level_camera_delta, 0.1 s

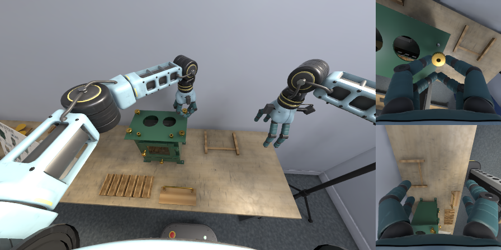R 292 400 306, -2 100 -1, -5 -1 -100, 101, tips 19 -59 131, 19 59 131, -19 59 131, -19 -59 131. L -11 452 452, 0 100 -1, 96 0 29, 18, tips 19 17 130, 19 -17 130, -19 -7 127, -19 4 127. Base. Camera 782, 0 77 64, 100 0 0

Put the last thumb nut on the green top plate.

R499500500500500500501t500500500i500501500m500500500r500499500 L500503501501500500485t500488496i500519492m500509496r500492496 B500500500
